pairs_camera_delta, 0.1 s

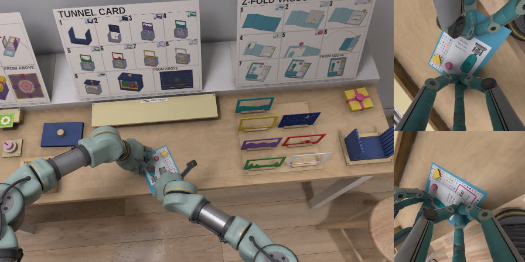R -100 159 1088, -25 -3 97, 30 95 10, 1, tips 0 -11 147, 6 3 145, -7 3 146. L -169 93 1112, 28 24 93, -4 97 -24, 3, tips 0 10 146, 8 -5 146, -8 -5 147. Base. Camera 1081, 0 -39 -92

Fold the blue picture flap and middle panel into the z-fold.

R: position x=+1 y=+10 z=+18 rotation rx=-0.9 ry=+0.6 rz=-0.2 grip=+38 thumb thumb_x=+0 thumb_y=+1 thumb_z=+0 index index_x=+21 index_y=+26 index_z=+8 middle middle_x=-11 middle_y=+23 middle_z=+6 | L: position x=+0 y=-1 z=+2 rotation rx=-0.1 ry=+0.0 rz=+0.0 grip=+1 thumb thumb_x=+0 thumb_y=+0 thumb_z=+0 index index_x=+0 index_y=+0 index_z=+0 middle middle_x=+0 middle_y=+0 middle_z=+0 | base forward=+0 left=+0 turn_left=+0.0
